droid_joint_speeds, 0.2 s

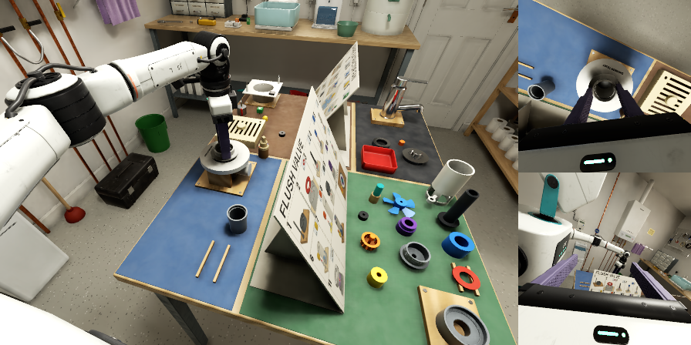R joints 22 44 41 131 -45 86 -27, 271 -199 453, 19 98 -7, 95 -16 27, 128. L joints 86 32 -83 50 -95 92 144, 615 321 109, 0 0 -100, 80 60 0, 56. Torso joints 372. Base. Camera 147 30 524, 68 27 -69, 37 -93 0

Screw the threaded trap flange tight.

[0.00, 0.00, -0.01, 0.00, 0.00, 0.00, 0.00, 0.00, 0.01, -0.04, -0.02, -0.08, 0.04, 0.01, -1.98, 0.64, 0.000, 0.000, 0.000, 0.00]
